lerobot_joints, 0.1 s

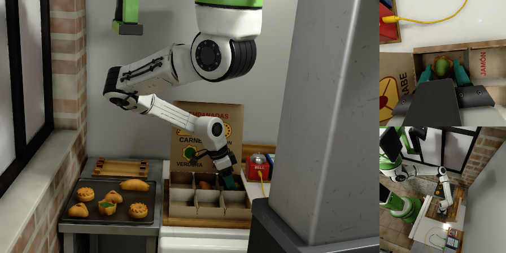R joints -33 70 123 97 -78 -41 34, 658 -219 45, -7 -40 -91, -98 19 0, 51. Torso joints 601. Base. Camera -514 373 696, 89 -32 -33, -32 -95 7
{"j1.pos": -33.2, "j2.pos": 69.6, "j3.pos": 122.7, "j4.pos": 96.5, "j5.pos": -77.6, "j6.pos": -41.3, "j7.pos": 34.1, "grip.pos": 54, "t1.pos": 600.7, "forward.pos": 0.0, "left.pos": 0.0, "turn_left.pos": 0.0}

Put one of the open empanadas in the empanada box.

{"j1.pos": -33.1, "j2.pos": 68.9, "j3.pos": 123.0, "j4.pos": 95.6, "j5.pos": -77.5, "j6.pos": -40.9, "j7.pos": 34.8, "grip.pos": 65, "t1.pos": 600.8, "forward.pos": 0.0, "left.pos": 0.0, "turn_left.pos": 0.0}
